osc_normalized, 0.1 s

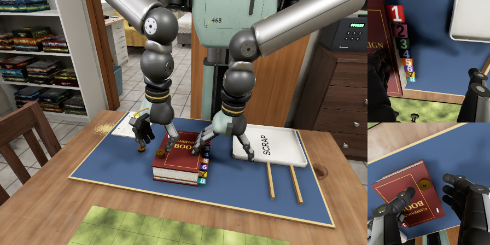R 537 -187 119, -1 -8 -100, -31 -95 8, 51, tips 0 -35 145, 23 34 146, 0 34 146, -23 34 147. L 497 2 74, 0 -8 -100, 5 100 -8, 126, tips 0 85 140, 23 -83 141, 0 -83 141, -23 -83 141. Base. Camera 1013 -24 506, -83 -15 -54, -17 99 -1

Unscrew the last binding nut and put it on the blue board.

[0.005, 0.019, 0.000, 0.001, 0.000, -0.130, 0.18, 0.000, 0.000, 0.000, 0.000, 0.000, 0.000, 0.000, 0.000, 0.000, 0.000, 0.000, 0.000, 0.000, 0.000, 0.000, 0.000, 0.000, 0.000, -1.00, 0.000, 0.000, 0.000, 0.000, 0.000, 0.000, 0.000, 0.000, 0.000, 0.000, 0.000, 0.000, 0.000, 0.000, 0.000]
